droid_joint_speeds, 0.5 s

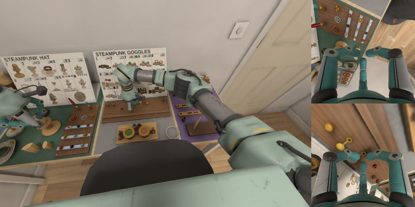R joints 76 -2 -87 65 -138 105 100, 531 75 834, 0 0 -100, -40 92 0, 18, tips 0 -17 133, 14 8 132, -14 8 132. L joints 106 77 -90 127 -122 126 -123, 346 373 1035, 0 1 -100, -65 -76 -1, 16, tips 0 15 133, 14 -8 133, -14 -8 133. Torso joints 360. Base. Head -8 52. Camera 100 -8 1387, 61 -9 -79, -14 -99 0

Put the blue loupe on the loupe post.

[-0.05, -0.01, -0.01, -0.03, -0.02, -0.05, 0.01, 0.87, 0.000, 0.000, 0.000, 0.002, 0.002, 0.001, 0.000, 0.000, 0.000, 0.00, 0.00, 0.00, 0.00, 0.00, 0.00, 0.00, 0.89, 0.000, 0.000, 0.000, 0.000, 0.000, 0.000, 0.000, 0.000, 0.000, 0.000, 0.000, 0.000, 0.000, 0.00, 0.00]
